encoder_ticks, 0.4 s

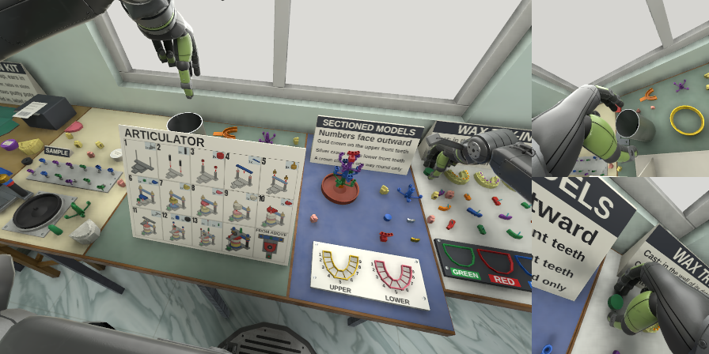R joints 69 45 -78 56 63 -45 28, 657 -405 17, 0 0 -100, 99 -17 0, 36, tips 15 21 124, 24 73 125, 7 72 125, -10 40 66, -21 39 60. L joints 114 50 -90 104 74 -91 68, 521 241 320, 0 0 -100, -96 -29 0, 70, tips 15 -4 124, 23 -89 125, 6 -89 125, -10 -40 66, -22 -39 59. Torso joints 447. Base. Camera 100 13 561, 63 11 -77, 17 -98 0
2831,2565,1162,2683,2765,1541,2363,36,15,21,124,24,73,125,7,72,125,-10,40,66,-21,39,60,3342,2621,1020,3234,2894,1016,2825,70,15,-4,124,23,-89,125,6,-89,125,-10,-40,66,-22,-39,59,447,0,0,2048

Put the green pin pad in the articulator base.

2829,2563,1162,2678,2765,1543,2361,27,15,26,124,24,69,125,7,67,125,-10,40,66,-22,39,59,3342,2621,1020,3234,2894,1016,2825,70,15,-4,124,23,-89,125,6,-90,125,-10,-40,66,-22,-39,59,447,0,0,2048
